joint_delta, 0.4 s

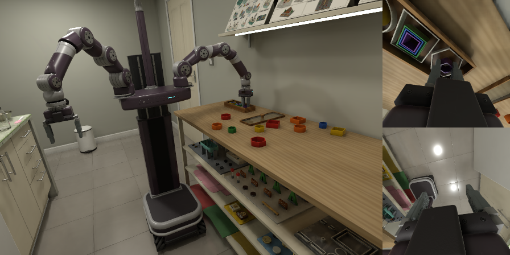R joints 38 39 8 86 0 47 -38, 425 -469 190, 0 0 -100, 0 -100 0, 94. L joints 92 59 15 70 0 37 30, 40 675 39, 0 -1 -100, 84 54 0, 28. Torso joints 794. Base. Camera 1401 -271 478, -89 32 -33, 37 92 -10

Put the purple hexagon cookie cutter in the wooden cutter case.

L500506500496499499500515 B500500500
